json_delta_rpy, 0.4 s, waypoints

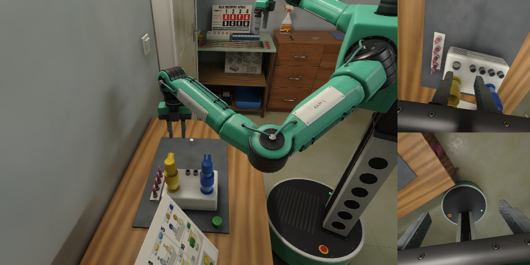R 495 -80 475, 0 0 -100, 0 -100 0, 110. L 595 508 236, -6 10 -99, -89 -46 0, 35. Base. Camera 197 1049 764, 39 -68 -62, -88 -48 -2

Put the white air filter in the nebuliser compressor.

{"right": {"position": {"x": -1.0, "y": 0.4, "z": 0.4}, "rotation": {"roll": 0.1, "pitch": -0.1, "yaw": 0.0}}, "left": {"position": {"x": 32.0, "y": -93.8, "z": -54.0}, "rotation": {"roll": 5.1, "pitch": 2.5, "yaw": 2.7}, "grip": 0.24}}
